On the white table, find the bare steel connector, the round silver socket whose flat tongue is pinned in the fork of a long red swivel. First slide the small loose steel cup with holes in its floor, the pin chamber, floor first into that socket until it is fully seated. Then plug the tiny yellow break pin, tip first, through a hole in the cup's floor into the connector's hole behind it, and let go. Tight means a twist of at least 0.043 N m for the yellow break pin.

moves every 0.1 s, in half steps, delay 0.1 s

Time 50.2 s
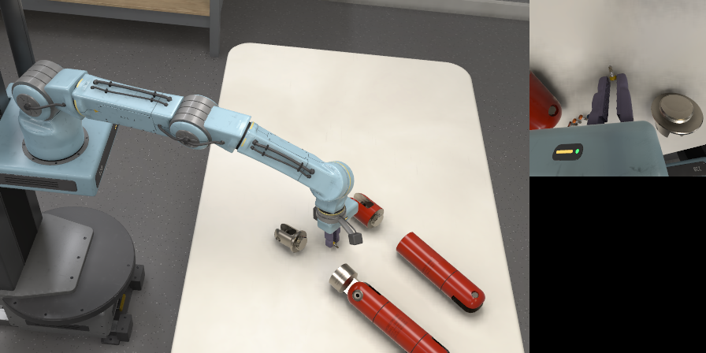C547 R562830493511599489429500429011e480762523

R500500500500500500497
hold
hold
R500500500500500500503
hold
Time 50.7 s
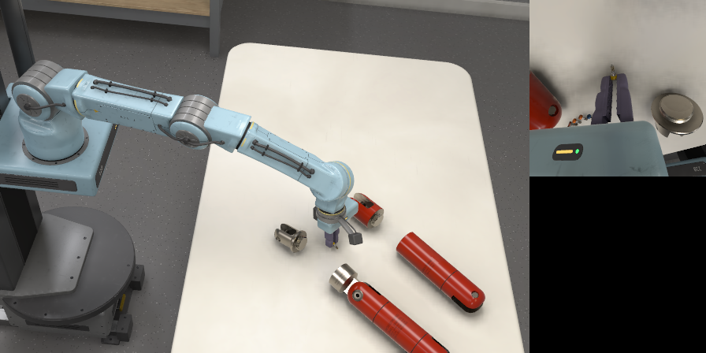C547 R562830493511599489429500429008e480761523

hold
R500502500
R500502500500500500497
hold
hold
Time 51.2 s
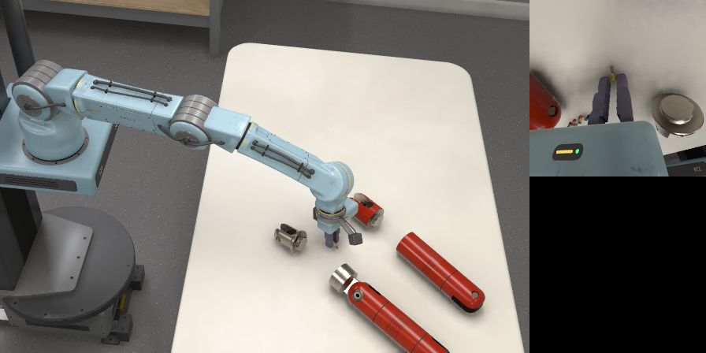C547 R562831493511599489429500429011e480762523

R500500500500500500497
hold
hold
R500486496497500499500
R499472492496500495500
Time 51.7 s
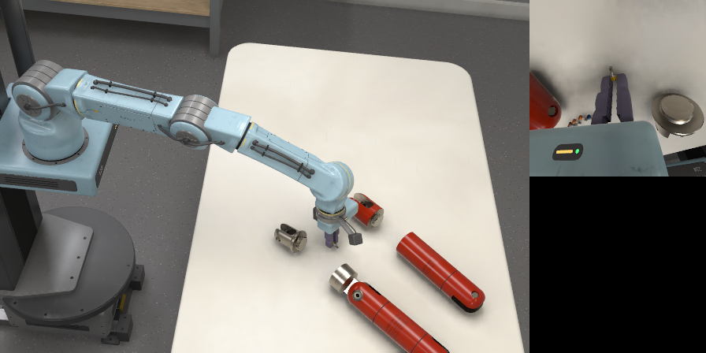C547 R562831493511599489429500429008e480762523

R496464480488502488500
R494464466481504482500
R493474459478502479500
R492486458477502477500
R492494458477504477500
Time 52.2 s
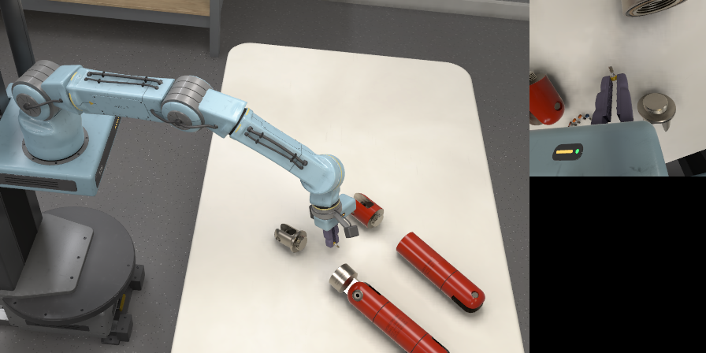C547 R561823486523594476428500430008e476746522

R492496458477502477500
R491496456477502477500
R492496458477502477500
R500506465479502481500
R508514474482502484500
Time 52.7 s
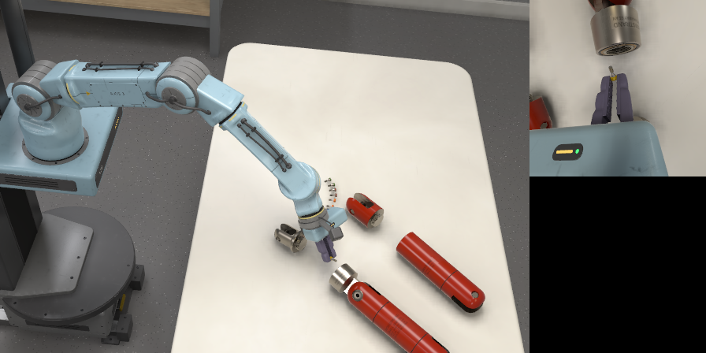C547 R558822474541580456426500432008e475737527

R512516482488500488500
R510510487491500491500
R510506489492500492500
R510504493494500496500
hold
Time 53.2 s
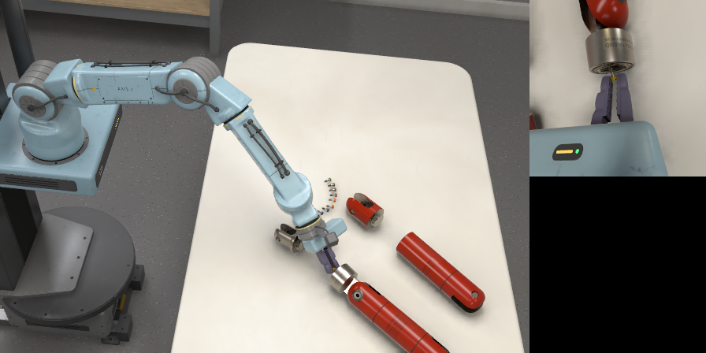C547 R561825469549569447426501433008e479743534

R501500497497500499500
hold
hold
hold
hold
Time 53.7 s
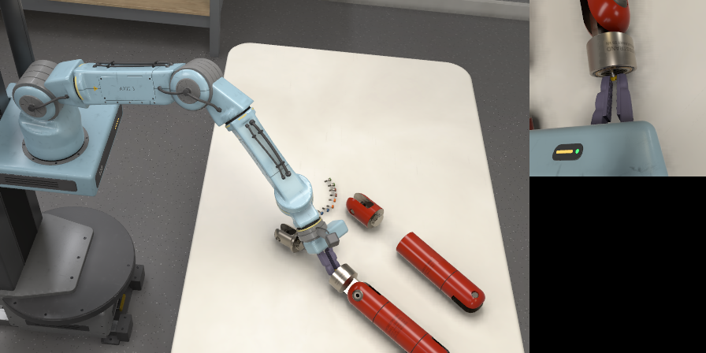C547 R561825468549568446426500433008e480745536

R498496501
R496492502
R498490501
R500490500
R500490500
R500490500
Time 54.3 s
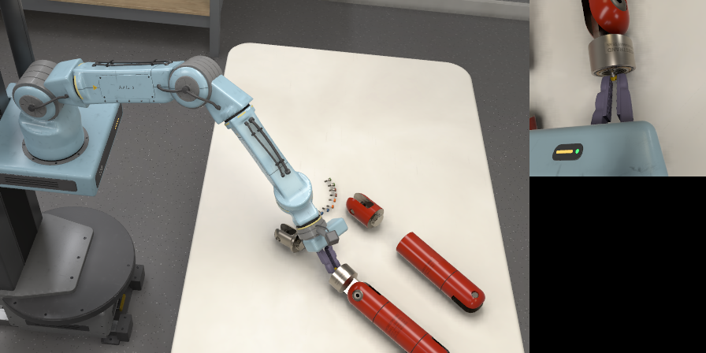C547 R561823468549568445426500433008e480743536

R502490499
R502488499
R501488497
hold
R499496498
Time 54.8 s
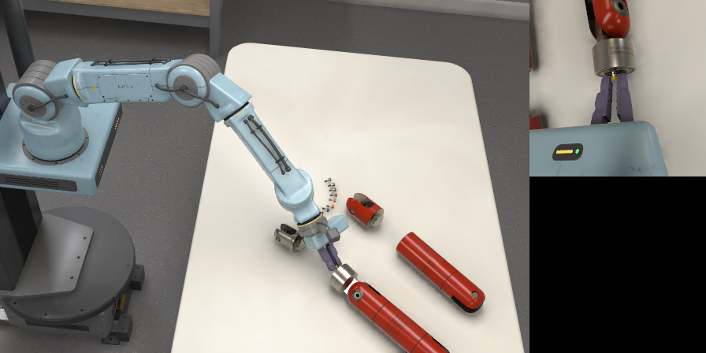C547 R561821468549568446426500433008e479741535

hold
R500500500
R500502500
R500506500
R500510500
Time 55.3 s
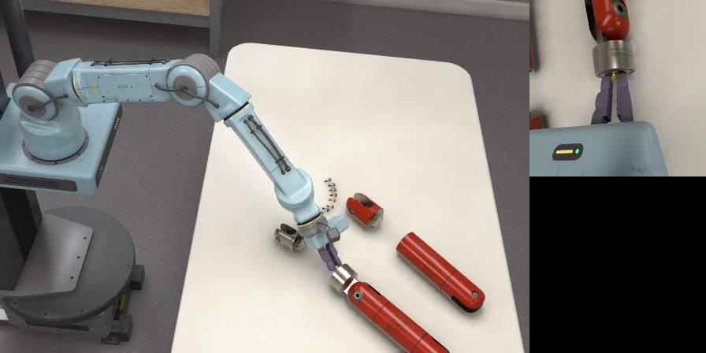C547 R561821468549568446426500433007e479741535

R498514501
R497516503
R496514506503500501500
R494508507
R495504504501500502500
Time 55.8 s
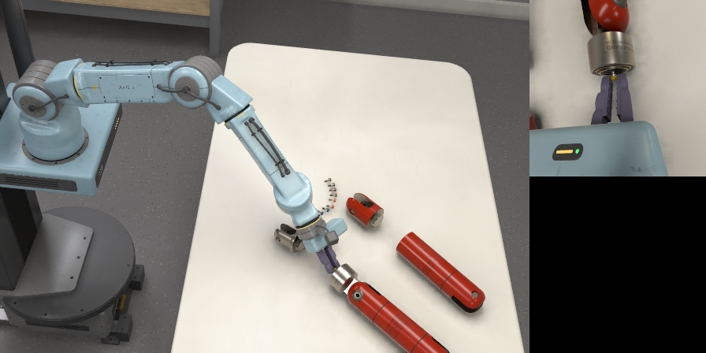C547 R561824469549568446426500433007e480743536

R498504505501500502500
hold
hold
hold
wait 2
R501498497492500508500
